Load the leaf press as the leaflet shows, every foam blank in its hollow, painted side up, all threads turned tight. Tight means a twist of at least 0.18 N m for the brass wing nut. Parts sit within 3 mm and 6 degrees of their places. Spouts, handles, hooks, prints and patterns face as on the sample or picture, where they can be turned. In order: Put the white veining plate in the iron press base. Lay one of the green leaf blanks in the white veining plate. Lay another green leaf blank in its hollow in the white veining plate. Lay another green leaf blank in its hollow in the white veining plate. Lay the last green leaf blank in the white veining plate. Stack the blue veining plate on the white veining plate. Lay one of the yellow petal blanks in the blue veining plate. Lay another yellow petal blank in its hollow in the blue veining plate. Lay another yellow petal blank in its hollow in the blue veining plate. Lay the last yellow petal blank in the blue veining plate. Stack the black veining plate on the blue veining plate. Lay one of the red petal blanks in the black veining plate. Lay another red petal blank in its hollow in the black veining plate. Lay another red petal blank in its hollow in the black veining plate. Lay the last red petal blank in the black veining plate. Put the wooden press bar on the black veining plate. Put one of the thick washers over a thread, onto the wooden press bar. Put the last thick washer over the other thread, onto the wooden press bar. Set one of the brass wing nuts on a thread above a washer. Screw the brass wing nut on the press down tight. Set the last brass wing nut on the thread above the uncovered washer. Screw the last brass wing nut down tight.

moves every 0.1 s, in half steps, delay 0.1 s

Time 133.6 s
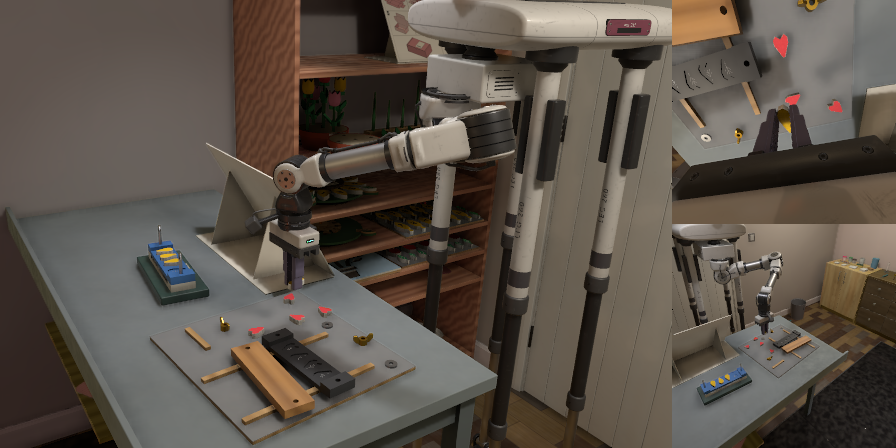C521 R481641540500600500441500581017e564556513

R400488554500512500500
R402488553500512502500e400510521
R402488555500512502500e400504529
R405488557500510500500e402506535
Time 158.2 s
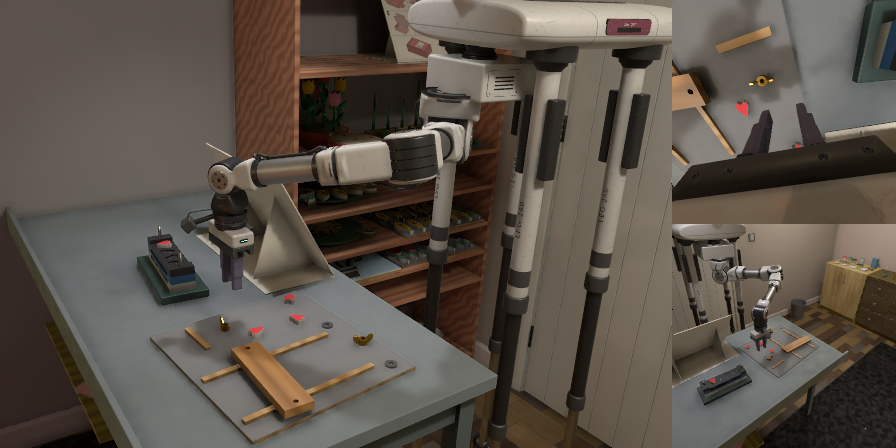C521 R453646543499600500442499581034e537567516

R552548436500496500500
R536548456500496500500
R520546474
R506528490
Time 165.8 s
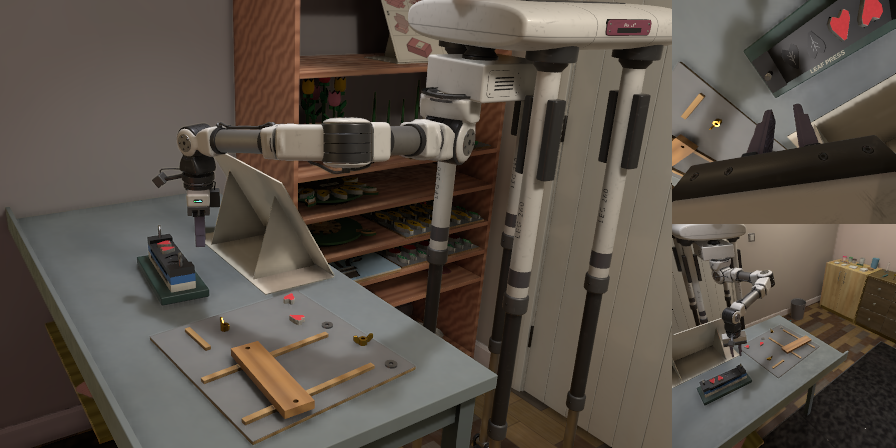C521 R432637577499600500485500599027e510566531

R594516437500528500500e595498443
R596516439502528500500e595500452
R597516443501528498500e597504457
R595520443500528498500e602502462
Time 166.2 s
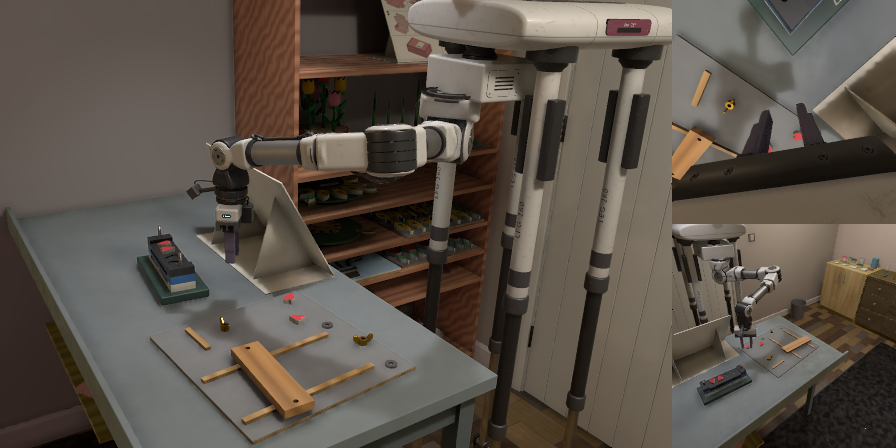C521 R454640562499600500508500600035e535566517

R596524445500528500500e600502471
R596530445500528500500e603504476
R594536448500526498500
R586548456500524498500
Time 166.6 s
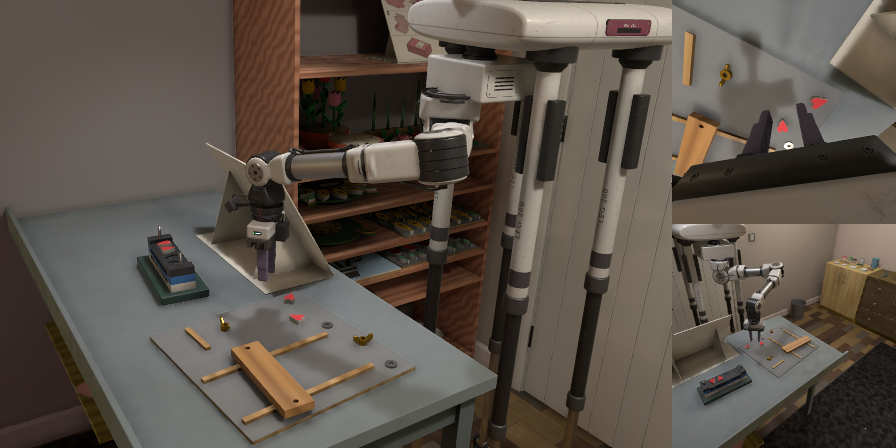C521 R473645551499600500528500596035e556567512

R571556464500522500500
R546556476500518500500
R524548488500512500500e516518500
R509530496500506498500
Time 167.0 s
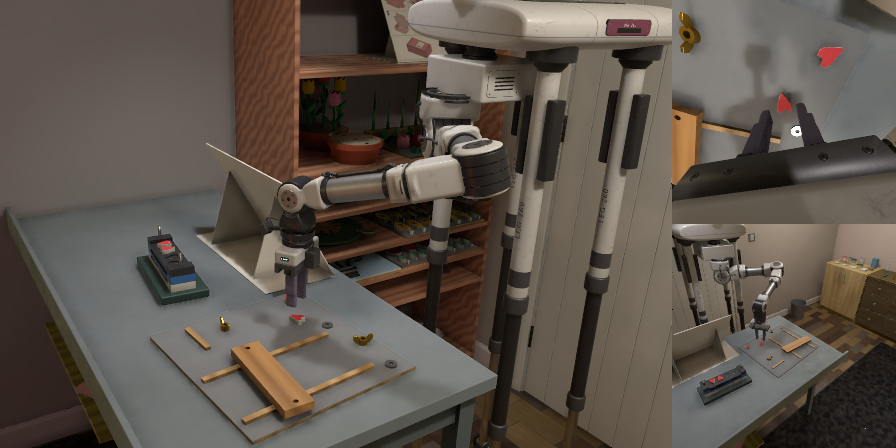C521 R485655544499600500540500592035e566571511

hold
R500500498500500500500
hold
R498502500
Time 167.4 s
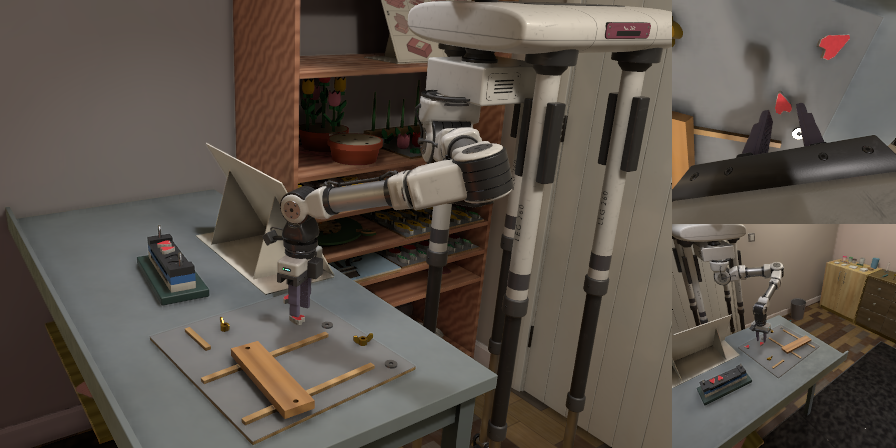C521 R486659544500600500543500590035e566572511

R498512500
R500524500500500500497
R500528500
R500522500
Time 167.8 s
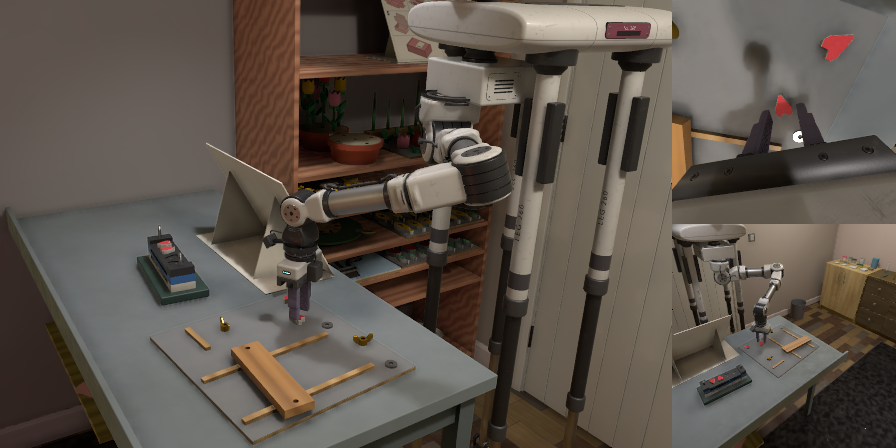C521 R486662544500600500543500590035e566575511

R500512500
R500504500500500500497
hold
R500500500500500500497
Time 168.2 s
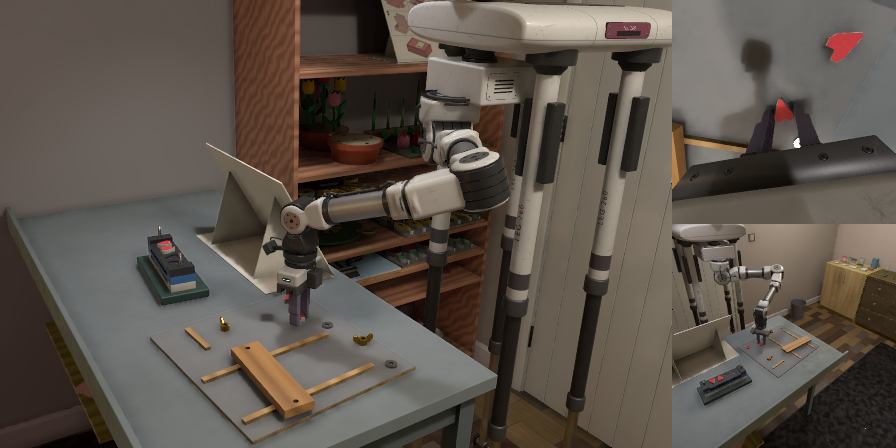C521 R486664544500600500543500590029e566576511

hold
R500500500500500500497
hold
R500500500500500500497
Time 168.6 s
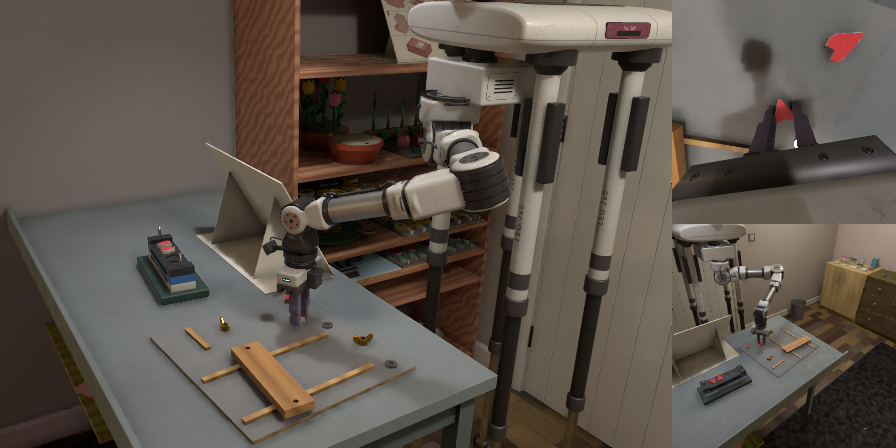C521 R486664544500600500543500590024e566576511

hold
R500496500500500500497
R500478500
R497456503500496500497
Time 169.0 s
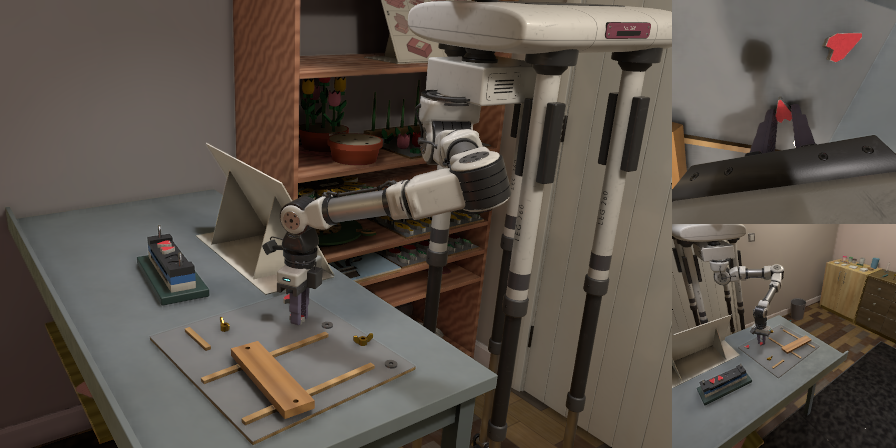C521 R486663544500600500543500590021e566575511

R480432509500488500500e484462504
R459418518500480500497e466456504
R437422530500474500500e442466506
R421438540500472500497e422476509
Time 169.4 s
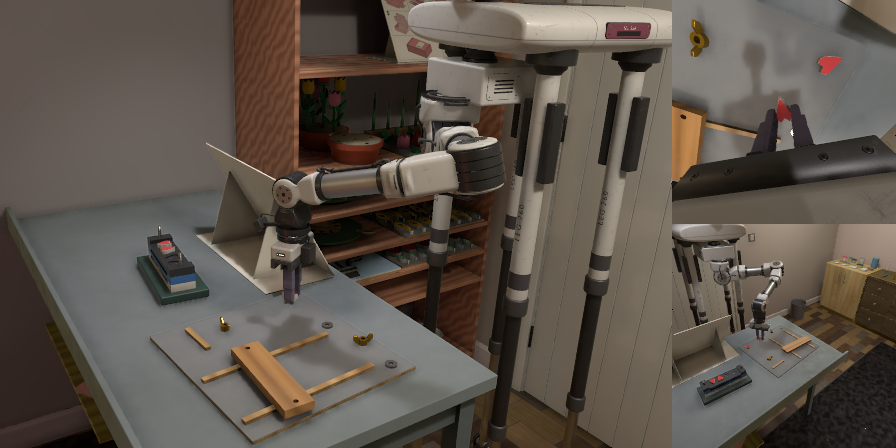C521 R481649546499600500534500594019e563569511

R413454546500472500500e405484515
R409462549500472500497e402488520
R408470552500472500500e400492527
R406474552500470500500e401494533
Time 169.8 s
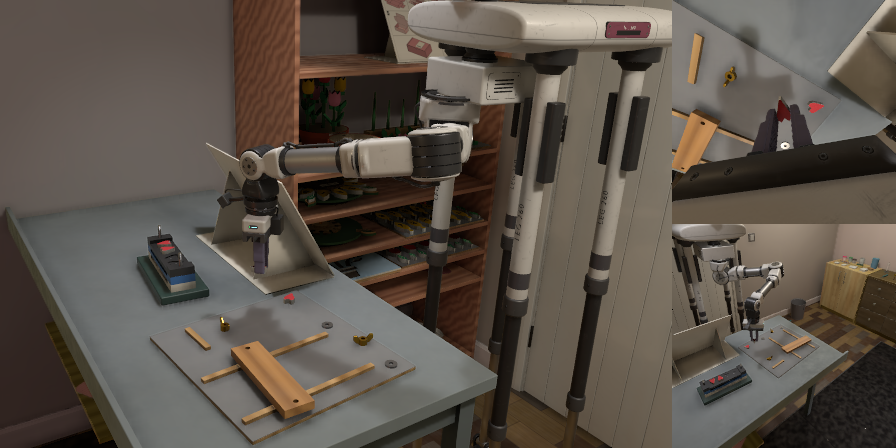C521 R463640556500600500514500599018e545565514

R406478554500470500497e404494538
R407478556500470500500e406496544
R407480558500472500500e407500550
R408482560500472502500e411500555
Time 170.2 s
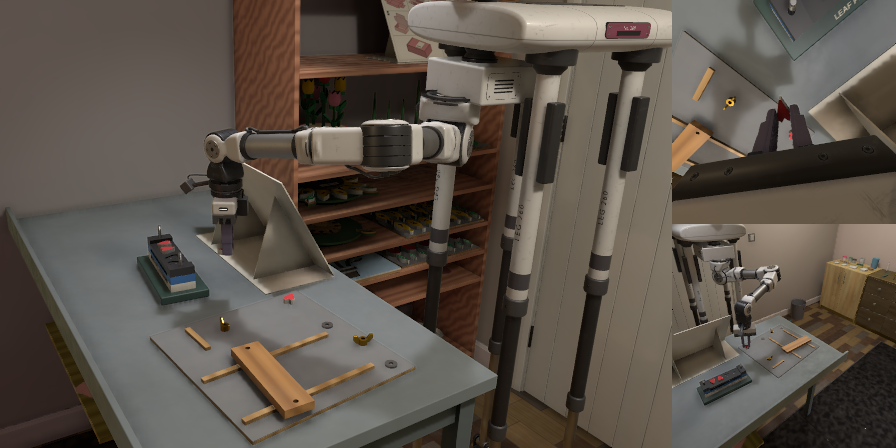C521 R442635569501600500490500600018e520564525

R408488562500470502500e414504561
R410494562499470502500e417504566
R413506563498472500500e421512571
R414518561500474500500e426522574
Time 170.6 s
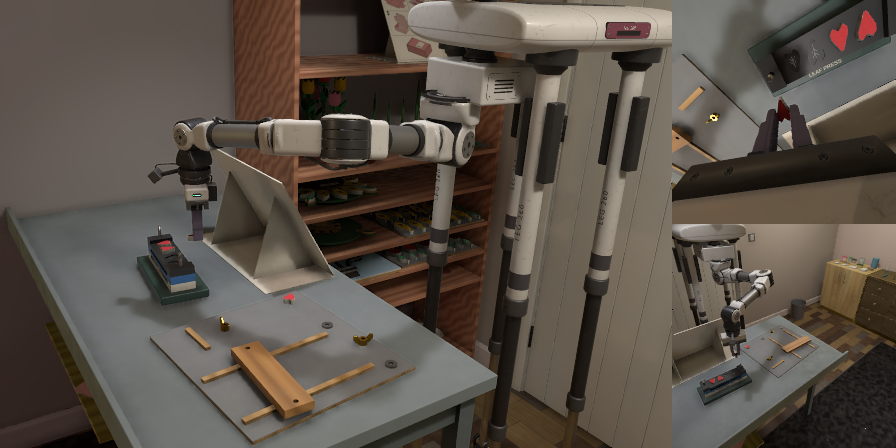C521 R423633582500600500470500595018e502565539

R427542553500476502500e436532567
R444562541500478502500e450540556
R469564524500482502500e469534534
R486554510500488502500
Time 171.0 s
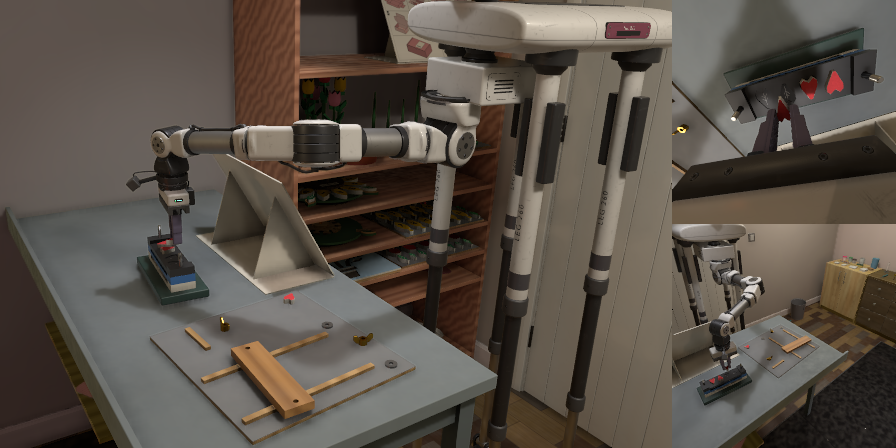C521 R412642591501600501456500590018e493570549

R496530501
hold
R500500500500500500500
hold
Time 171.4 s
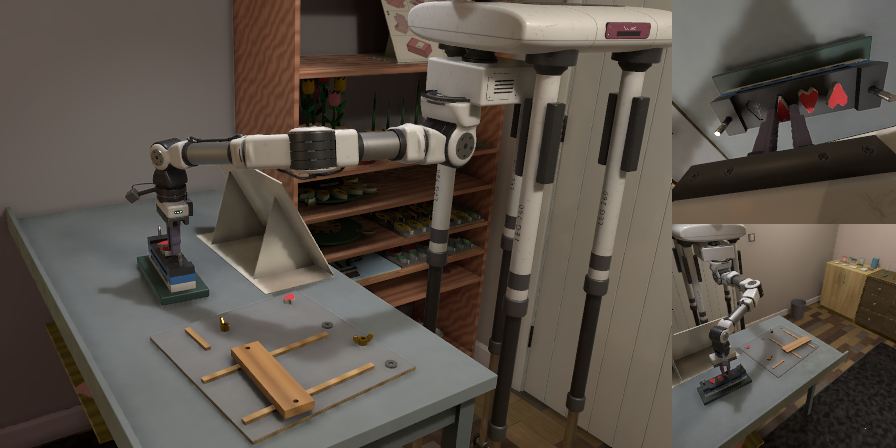C521 R411648591500600501453499588018e491574551

hold
R502504500
R502508500
R500512500
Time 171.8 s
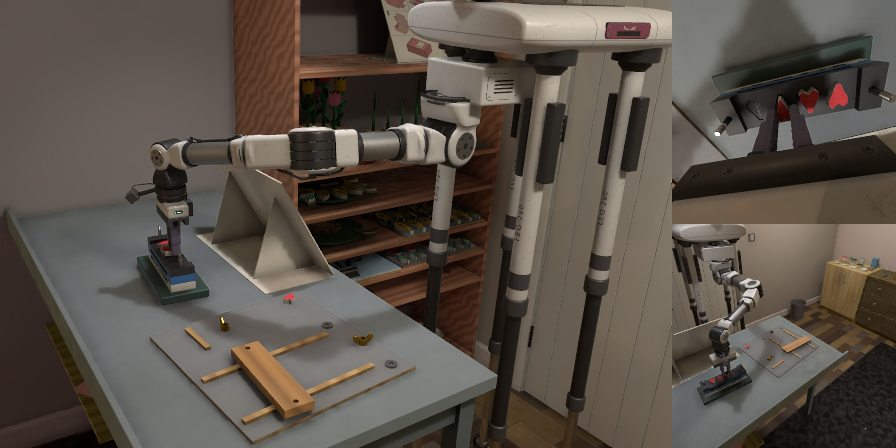C521 R411648591500600501453499588018e491574551

R500510500
R500506500
hold
hold
R500502500500500500509
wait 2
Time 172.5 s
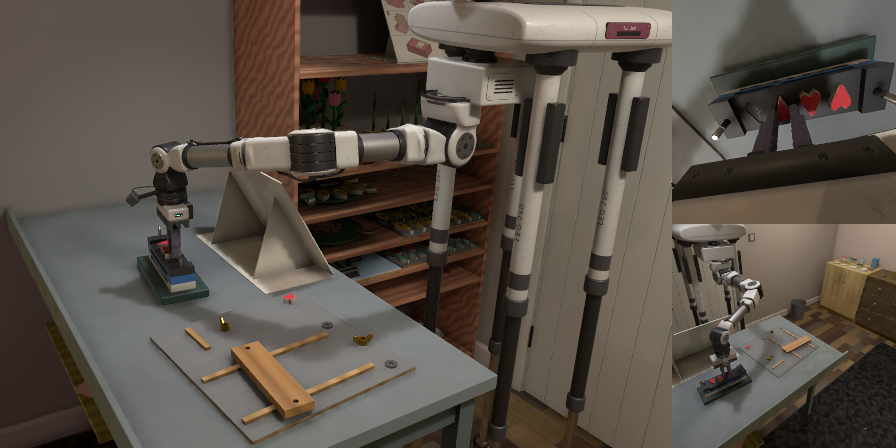C521 R411649591500600501453499588018e491575551

hold
hold
hold
hold
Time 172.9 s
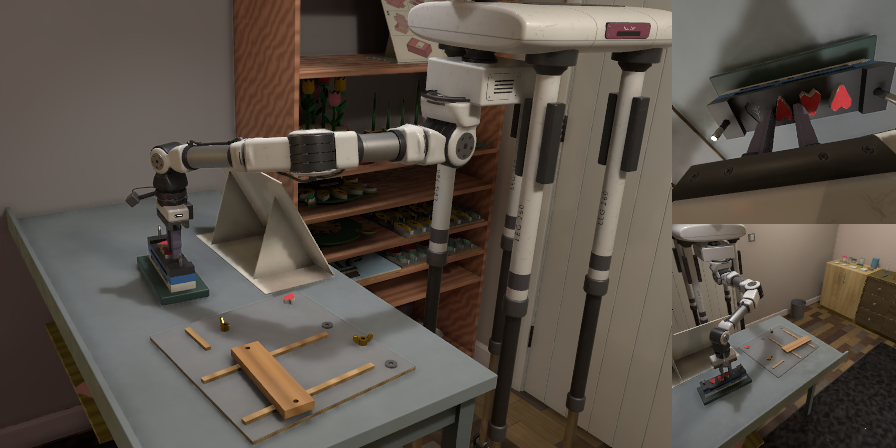C521 R411650591500600501453499588027e491575551

hold
R500476500500506500500
R504450499500514500500e505468495
R509430494500524500500e510456489
R517424485500534500500
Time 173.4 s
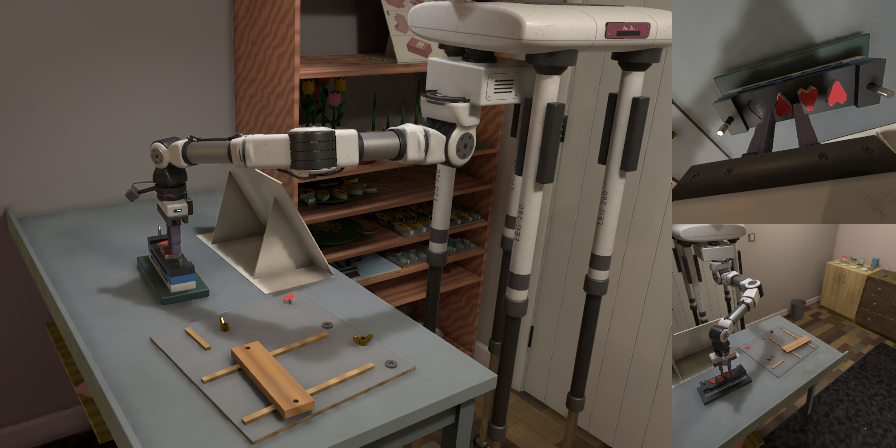C521 R411643591500600501459499591027e492570550

R529430476500538500500
R538436470500540500500
R547448466500540500500
R552458462500540498500e547472455
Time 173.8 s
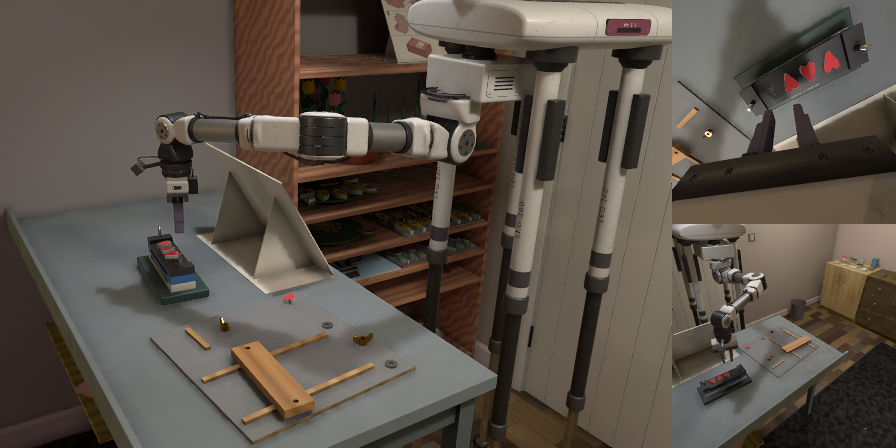C521 R417631587499600501481499598027e497565544

R556470459500540498500e550476454
R558476459500540500508e554480453
R560482460500540500500
R560484460500540500500
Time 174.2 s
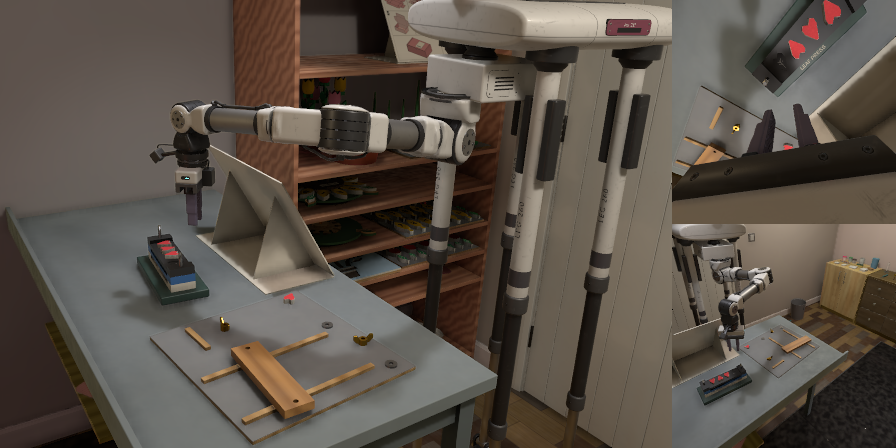C521 R429623578499600501513500599027e510560532

R561486462500538498500
R561486464500538498500e559492463
R562484466500540498500e560490467
R562484468500540500500e562492468
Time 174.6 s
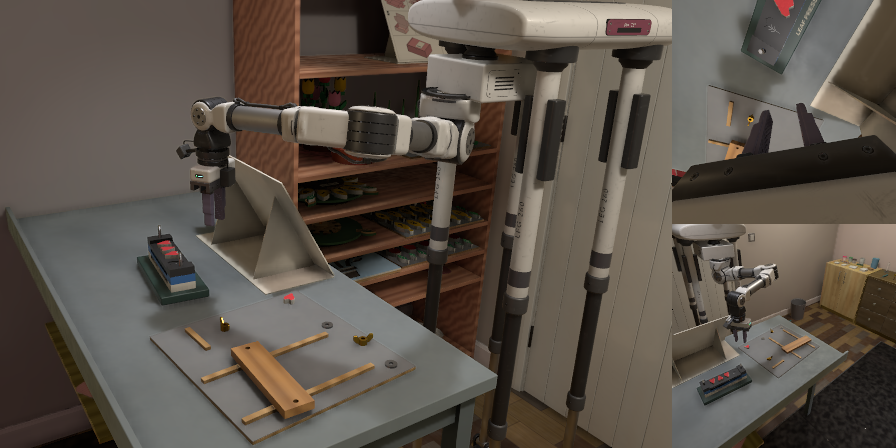C521 R442620570499600500540500591035e523558524

R563484472500540500500e563496470
R564482474500540498500e563496472
R566484477500540498500e560496477
R567488481500538500500e563498478
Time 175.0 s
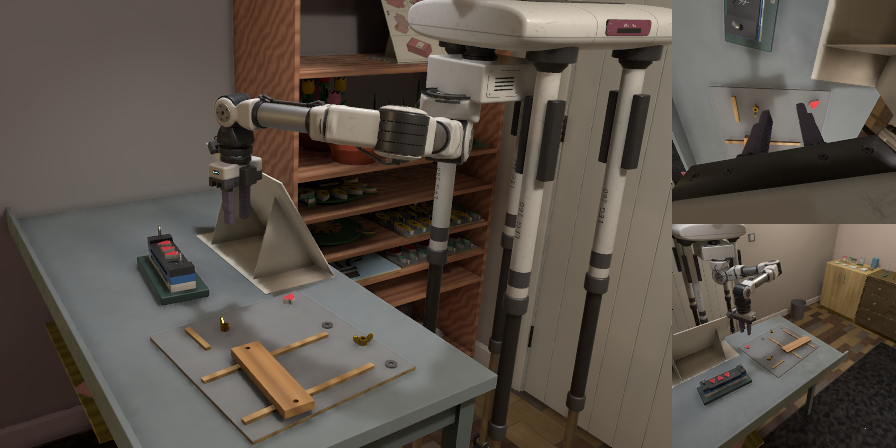C521 R455616564499600500565500576035e536557519

R569498487500538500500
R568508493501540498500
R562528501501540498500
R551544508500540500500
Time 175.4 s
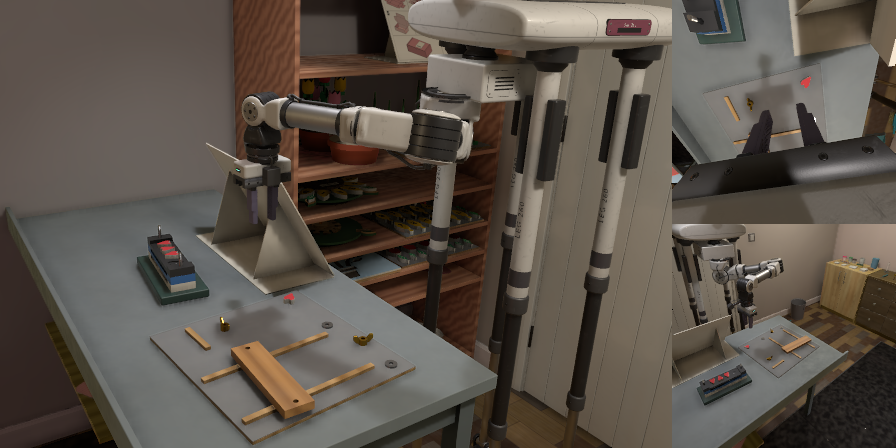C521 R467616562499600500581500558035e545559515

R540558511500540500500e528530489
R530566511500540500500e513530495
R521572509500538498500
R516574508500538500500
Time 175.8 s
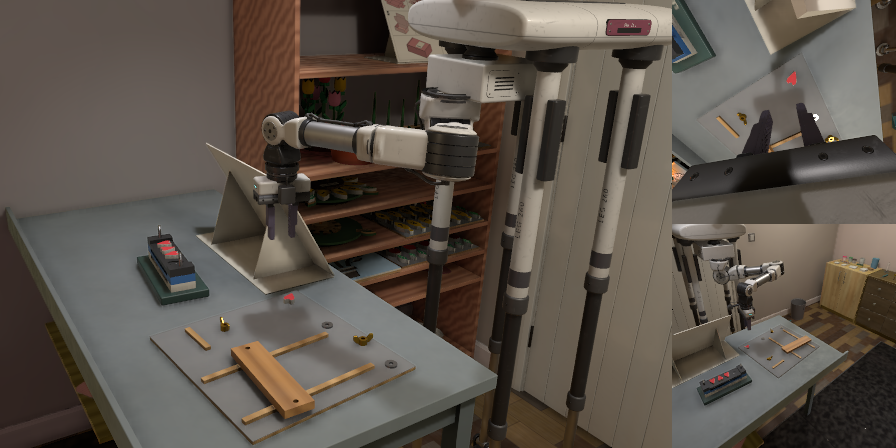C521 R476627564499600500595501532035e552565513

R512576507500540500500
R508578506500540500500e496538499
R505580505500540500500e494532500
R505580503500538500500
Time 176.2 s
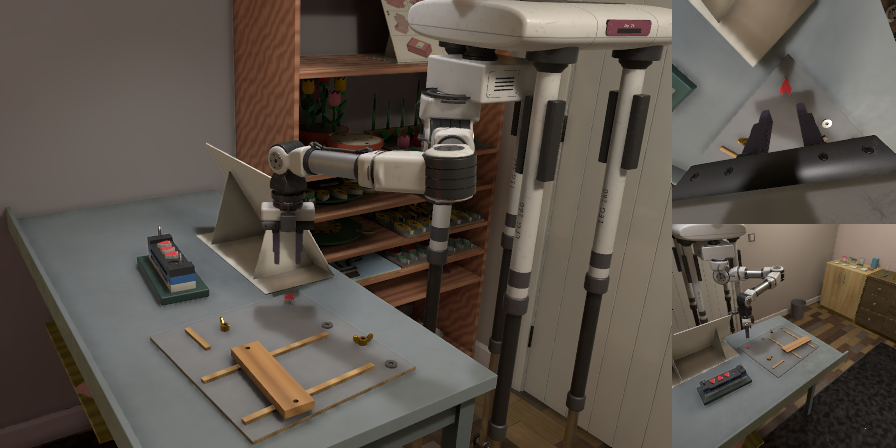C521 R479643565500600500600500505035e552574512

R502570501500534500500
R500558502500526500500
R500532500500514500500
hold
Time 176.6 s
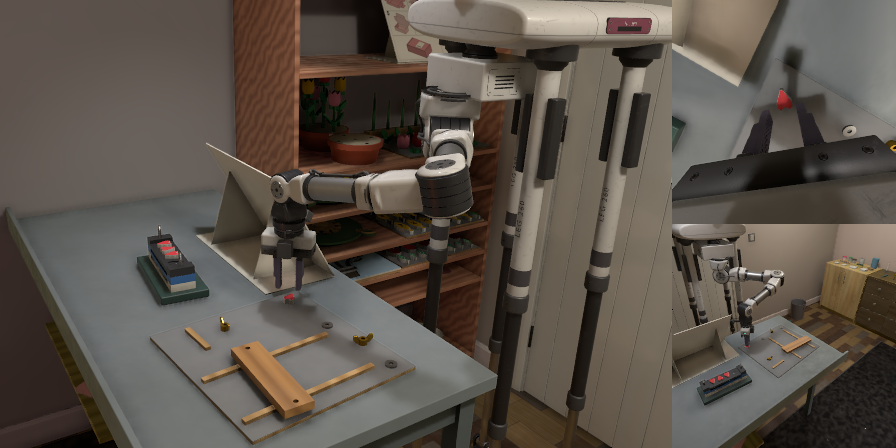C521 R479657566500600500598500481035e550580512

hold
hold
R500512500
R500524500500498500497
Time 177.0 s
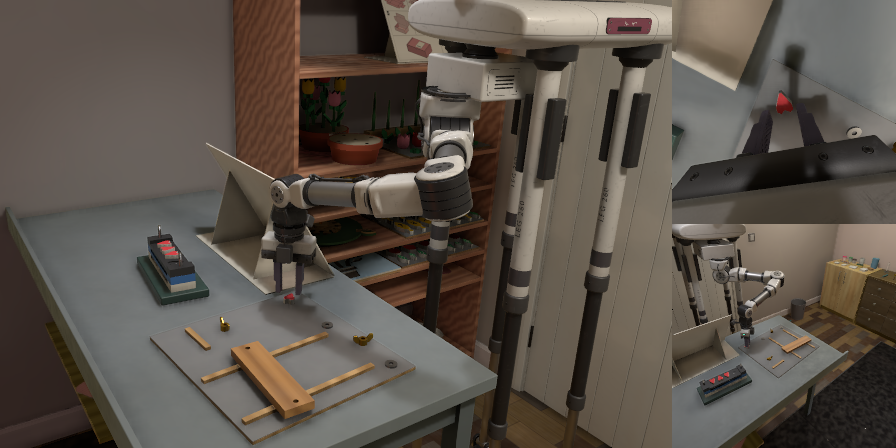C521 R479659566500600500598500479035e550581512

R500528500
R500522500
R500514500500500500497
R500506500500500500497
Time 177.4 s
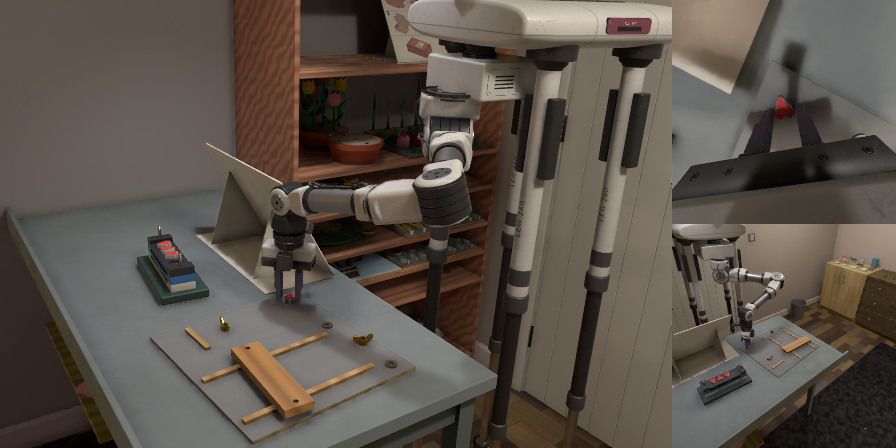C521 R479664566500600500598500480032e550584512

R500500500500500502497
R500500500500500502497
R500500500500500500497
R500500500500500500497
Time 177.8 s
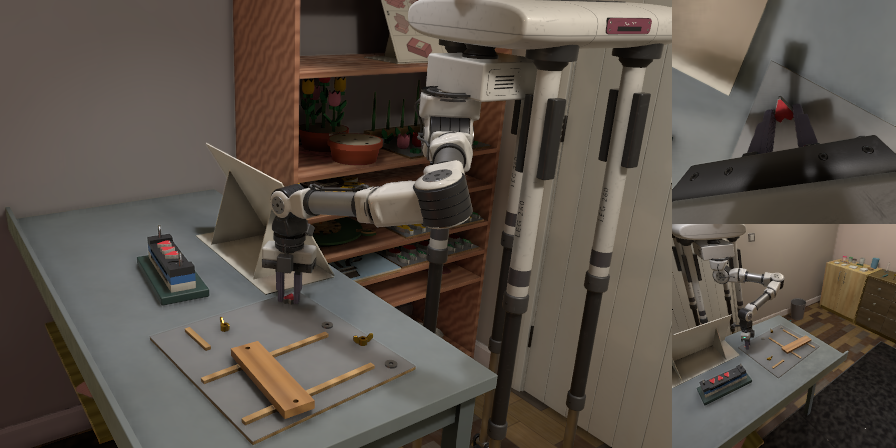C521 R479664566499600501598501480026e551585512

R500500500500500500497
hold
R500500500500500500497
R500496500
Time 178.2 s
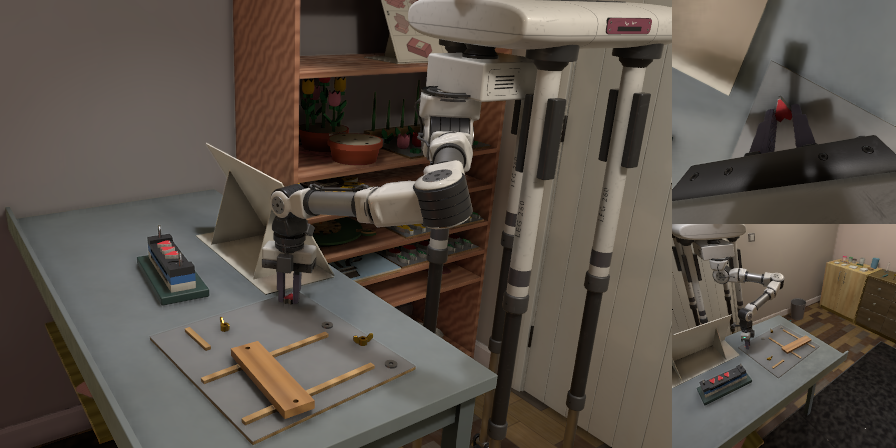C521 R479664566499600501598501480021e551585512

R498476500500502500497
R492452502500506500500
R468434506500516500497e472458503
R441426513500526500500
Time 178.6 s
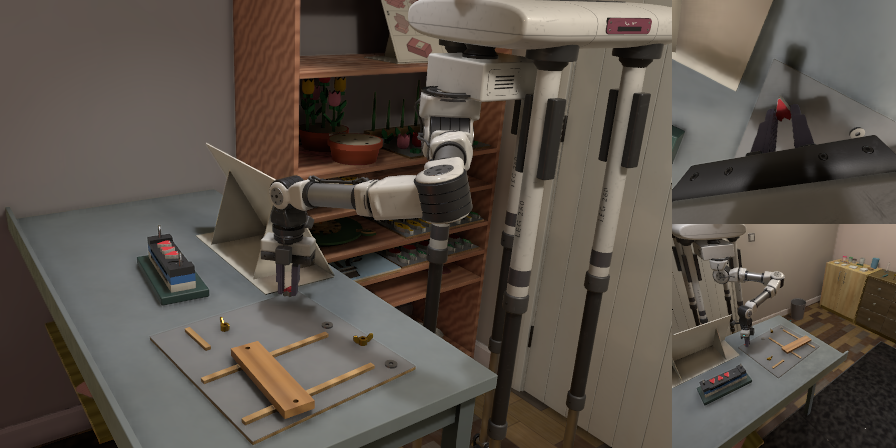C521 R478658566499600501597501477020e550582512

R416434519500532500497
R402448522500536500500
R395464526500536500497
R393470525498536500500e401488543
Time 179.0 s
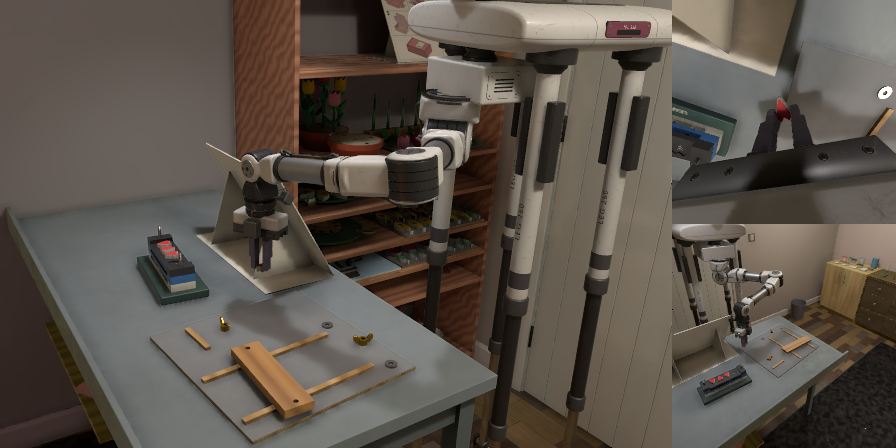C521 R461645570500600501589501455019e537576516

R391476525498536500500e408490546
R391478525500538500497e412494551
R391482525500538500500e415500556
R389480526500536502500e418500562
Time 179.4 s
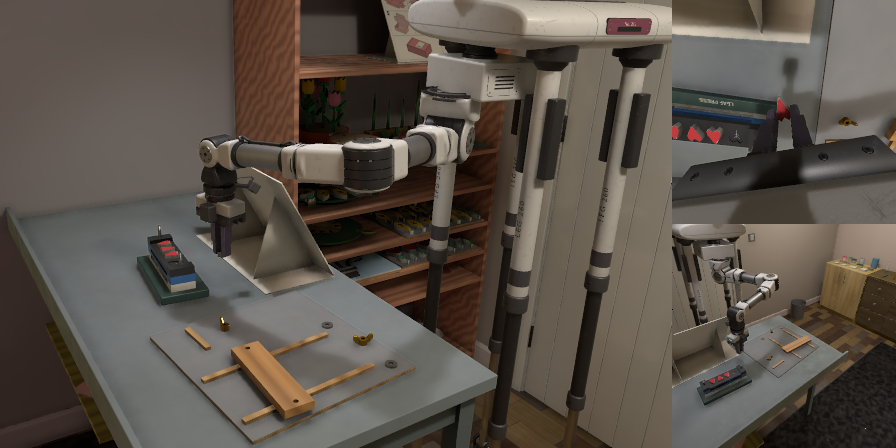C521 R439640575501600501574500433018e517574525

R393480525500534502500e422494567
R401486523500532502500
R419512516499528502500
R443542510499524502500
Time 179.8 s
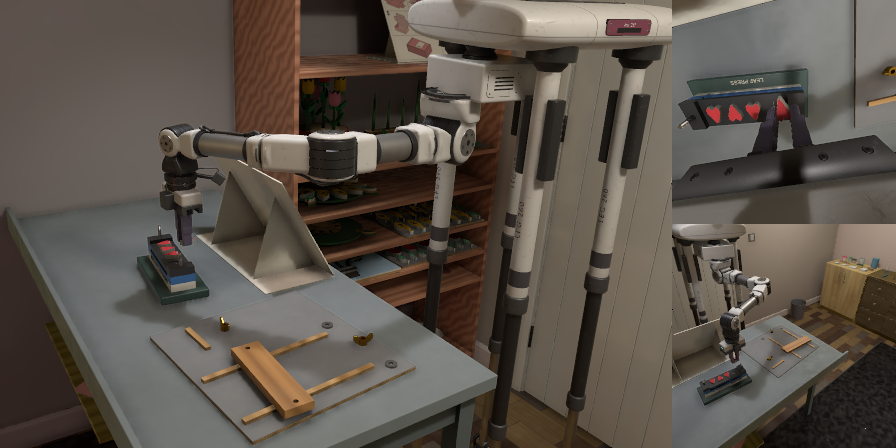C521 R418637581500600501556501417018e501574539

R468556504498518500500
R488552501500514500500
R498532499
hold
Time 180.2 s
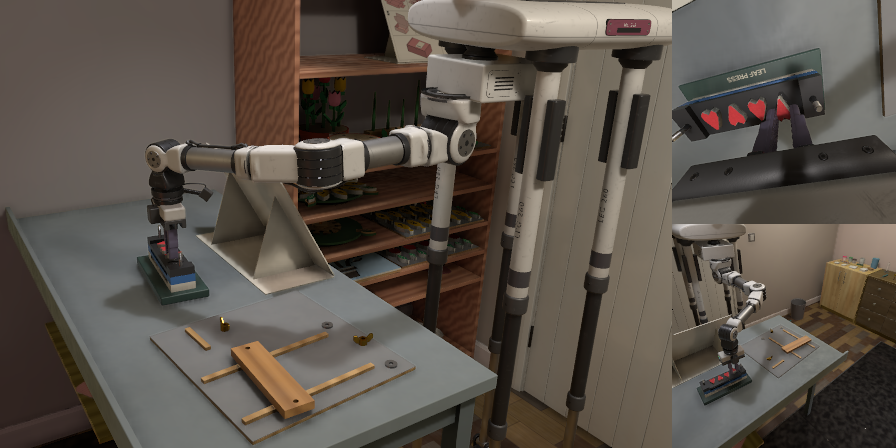C521 R412647582501600501545500411018e495580546

R500502500
hold
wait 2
R500504498
R500508498500502500500
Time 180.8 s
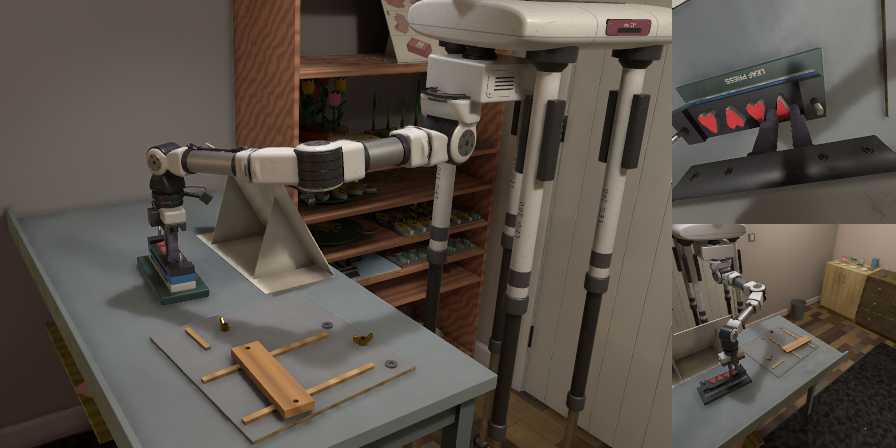C521 R412648582500600501545501411018e495581546

R500512498
R500510500
hold
hold
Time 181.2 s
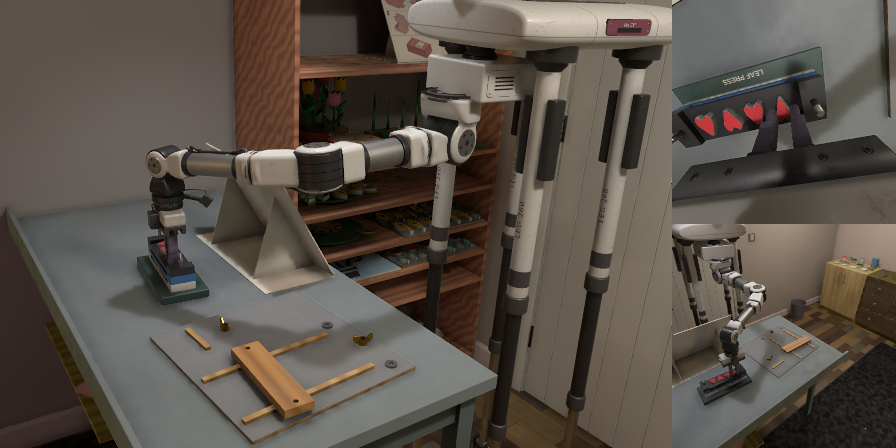C521 R412649581500600501545501411018e495582546

R500504500500500500509
hold
hold
hold
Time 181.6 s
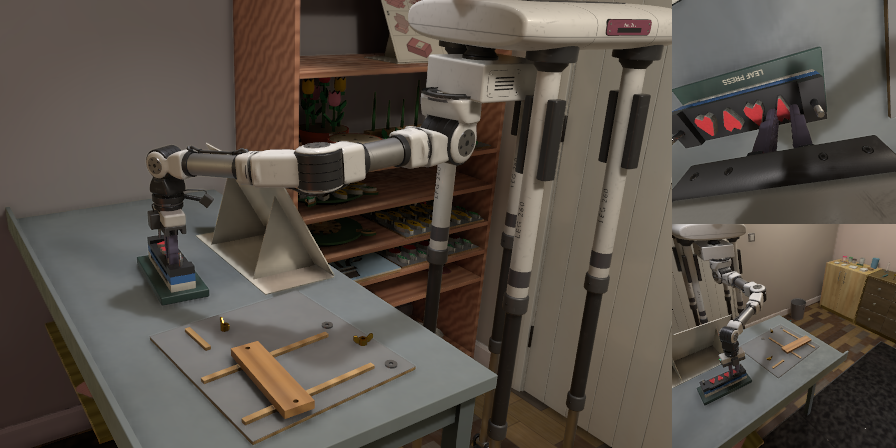C521 R412649581500600501545501411018e495582546

hold
hold
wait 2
R502478500500498500500e500482498
R503452497500492500500e502466493
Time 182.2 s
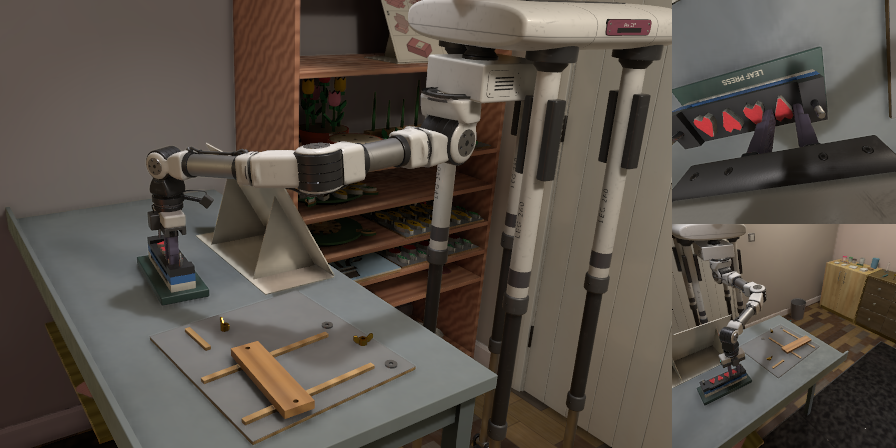C521 R412650581500600501545501411027e495581546

R507424488498482500500
R517412475500472500500
R534424452500464500500
R549450430500462500500e552470446
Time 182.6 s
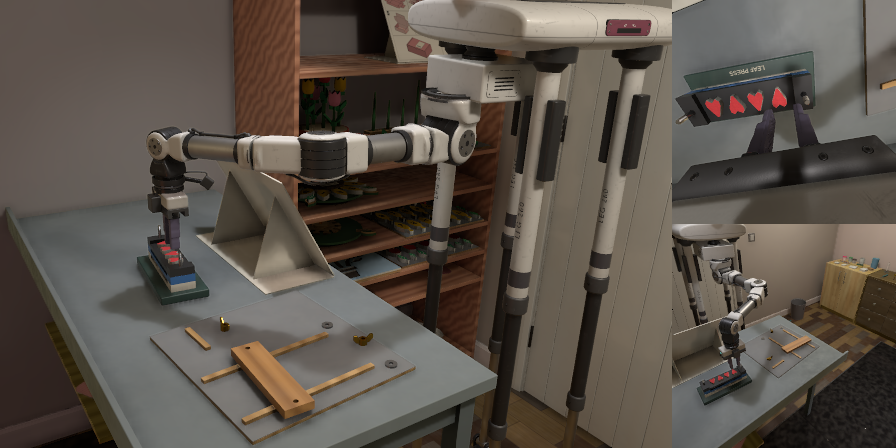C521 R413636579500600500555500416027e497574543

R557482416500462500500e563482439
R559502413500462500540e569494439
R559512415502462500500e570504443
R560514417502464500500e570504450
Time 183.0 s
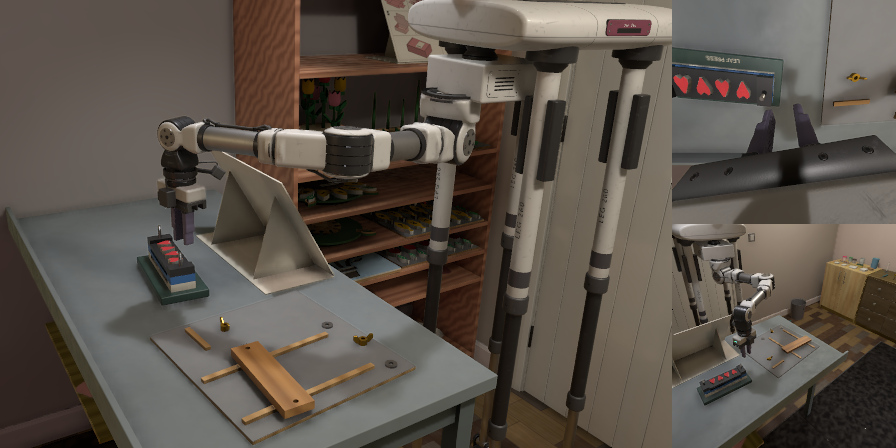C521 R424630563499600500575501434027e510570531

R560512417500464498500e569502456
R558512418500462498500e565498463
R556510418500462498500
R556510418500462500500
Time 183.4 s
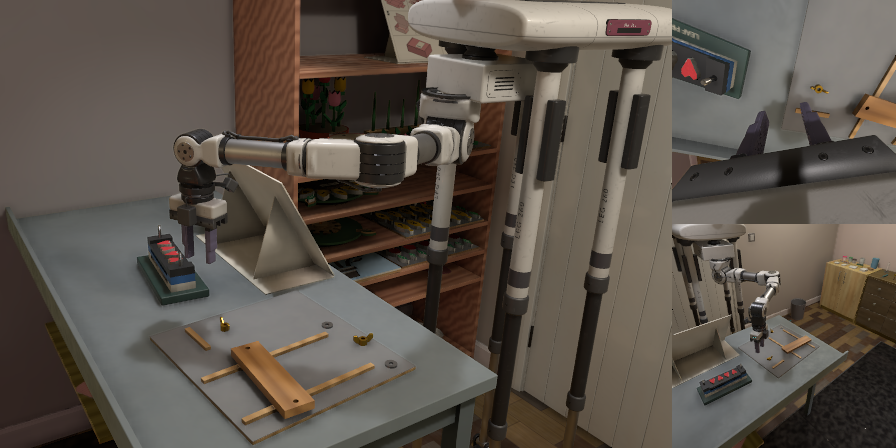C521 R436633546499600500590501456052e524571522

R556510418500464500500
R556512418500464500500e566500475
R556512418500462500500e565496480
R556510418500462500500e564498482
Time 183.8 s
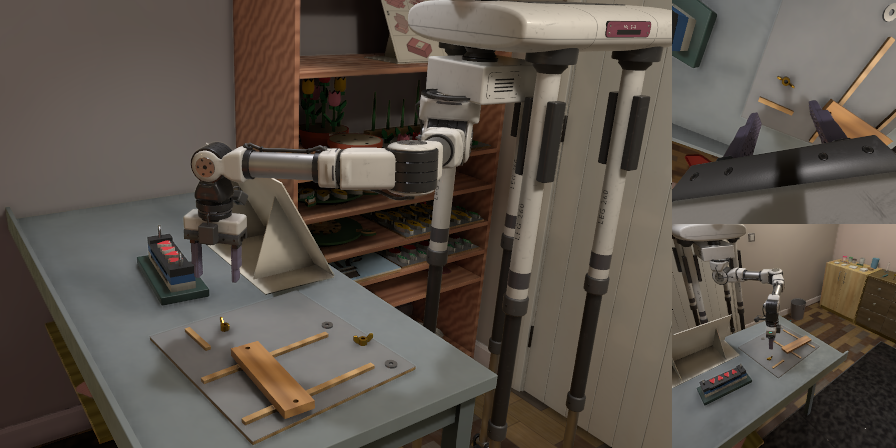C521 R449636527499600500599501485067e541571515

R558512418500462498500e560506485
R557512416500462498500e557504488
R559518415500462500500e557508490
R557520416500464500500e556510492
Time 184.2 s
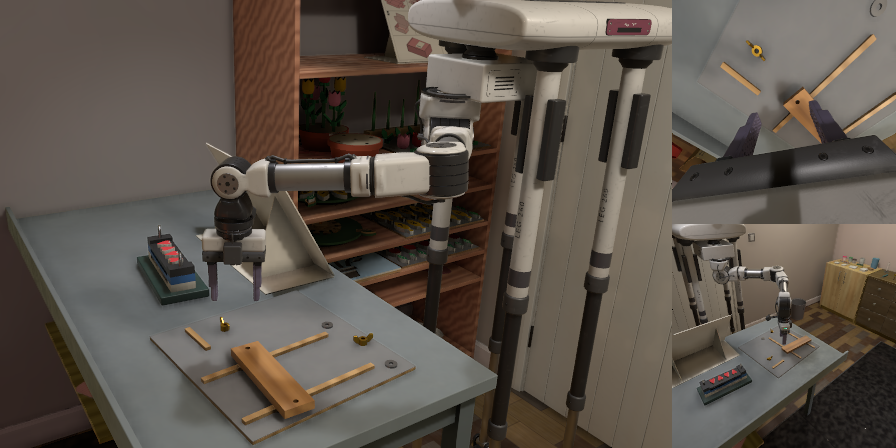C521 R459638512500600500600500509067e550572512

R559526415500464500500e550514494
R557532416500462500500e542514496
R553544423500464500500
R546554435500468498500
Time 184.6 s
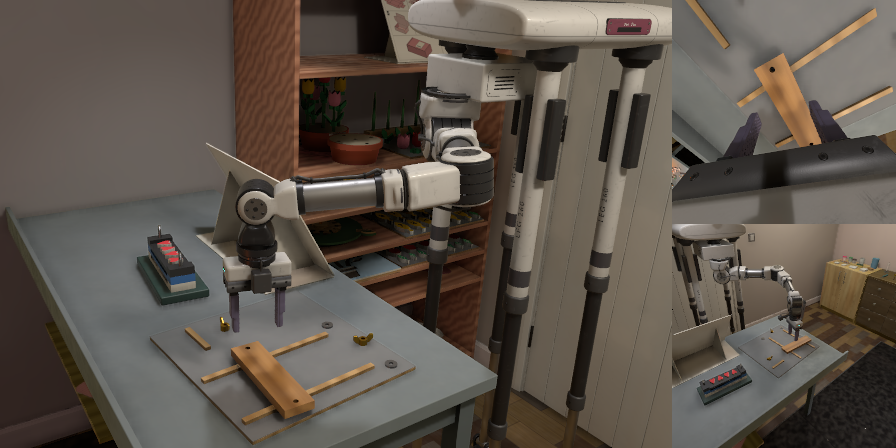C521 R471643494499600501594501535067e560575511

R531554457500476498500
R515548478498482500500
R504528493
R501510498
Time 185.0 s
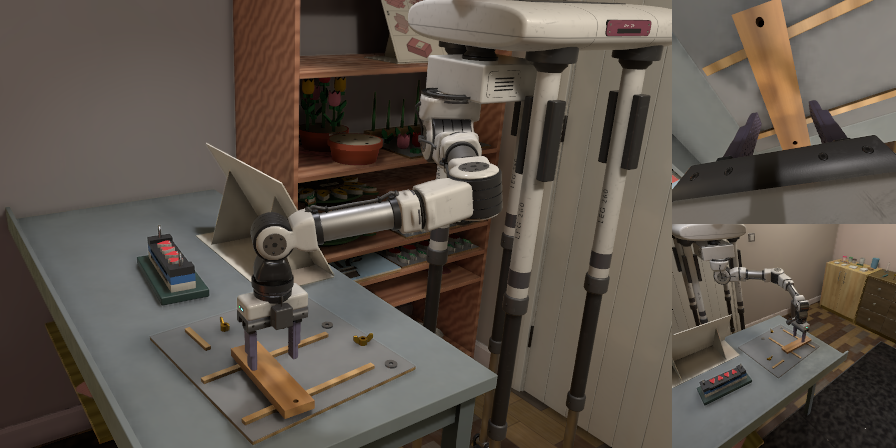C521 R478653485500600500586500552067e564581511

hold
hold
R500522500
R500544500e494518501
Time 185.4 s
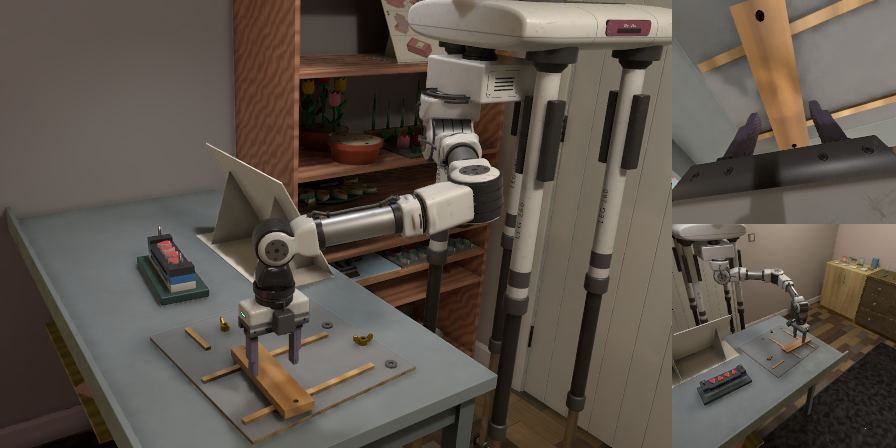C521 R478656484499600500585501553067e564582511

R500552500e490518500
R500540500e494518501
R500524502e496516501
R498508500e498504500
